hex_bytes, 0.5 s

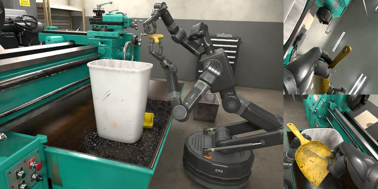R 65 76 1566, 13 98 -16, -91 5 -41, 0, tips 17 36 107, 19 54 108, 7 44 66, -10 42 59, -21 40 54. L 94 99 1413, -3 -98 17, 99 -1 11, 18, tips 14 -29 125, 18 -62 126, 4 -62 125, -12 -58 120, -28 -58 109. Camera 1141, 1 32 95, 100 -4 0

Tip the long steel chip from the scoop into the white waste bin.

800800800800800800EF28007BC8147F985B8068017FC8418027EC83B7F87FE821800800800800800800F808008008008017F080E8008008007FE7EC80C800800800
